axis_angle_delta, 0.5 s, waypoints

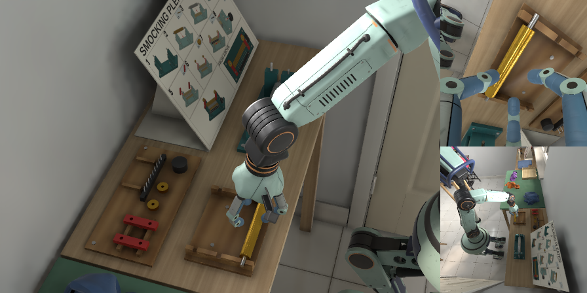R 377 229 74, 13 0 -99, 99 0 13, 43, tips 0 -30 146, 25 15 147, -25 15 147. Base. Camera 171 927 1051, 24 -64 -73, -95 -31 -4

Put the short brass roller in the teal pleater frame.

position: -0.1 -0.1 -5.0; gripper: 4.3; thumb: 0.0 0.0 0.0; index: 0.0 0.0 0.0; middle: 0.0 0.0 0.0
base: 0.0 0.0 0.0
